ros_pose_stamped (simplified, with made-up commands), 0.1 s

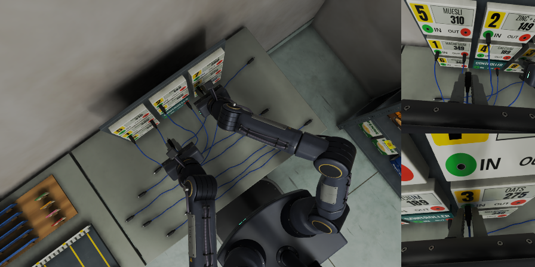R 678 -99 175, 70 -1 -72, 0 -100 1, 13. L 567 94 286, 71 0 -71, 0 -100 0, 11. Base. Camera 435 59 1260, 11 -6 -99, -60 -80 -2
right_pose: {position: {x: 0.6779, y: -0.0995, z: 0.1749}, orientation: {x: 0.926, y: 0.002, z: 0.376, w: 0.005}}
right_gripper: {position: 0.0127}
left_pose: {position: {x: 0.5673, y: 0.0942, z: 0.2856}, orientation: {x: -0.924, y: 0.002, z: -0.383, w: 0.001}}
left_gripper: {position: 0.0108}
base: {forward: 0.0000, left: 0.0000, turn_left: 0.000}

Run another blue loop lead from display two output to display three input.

right_pose: {position: {x: 0.6759, y: -0.0998, z: 0.1754}, orientation: {x: 0.927, y: 0.001, z: 0.375, w: 0.006}}
right_gripper: {position: 0.0217}
left_pose: {position: {x: 0.5670, y: 0.0941, z: 0.2858}, orientation: {x: -0.924, y: 0.002, z: -0.383, w: 0.001}}
left_gripper: {position: 0.0004}
base: {forward: -0.0002, left: 0.0000, turn_left: 0.000}
